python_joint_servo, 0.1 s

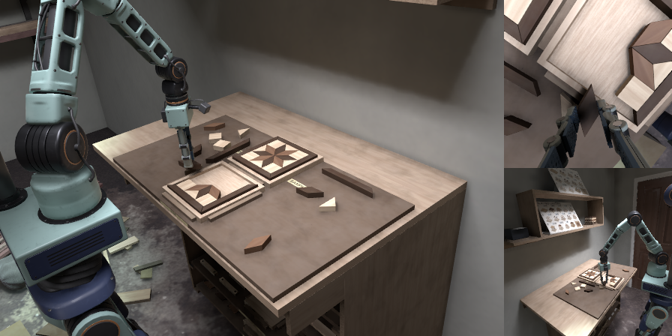R joints -40 29 -20 119 16 35 48, 415 165 85, 0 0 -100, -63 -78 0, 30. Torso joints 439. Base. Camera -132 -950 736, 49 71 -50, 78 -61 -10
arm.servo_j([-0.699, 0.504, -0.344, 2.075, 0.282, 0.608, 0.845])
arm.gripper.move(0.030)
torso.move(0.439)
base.move(0.000, 0.000, 0.000)

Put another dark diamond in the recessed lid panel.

arm.servo_j([-0.618, 0.468, -0.371, 2.156, 0.291, 0.575, 0.802])
arm.gripper.move(0.020)
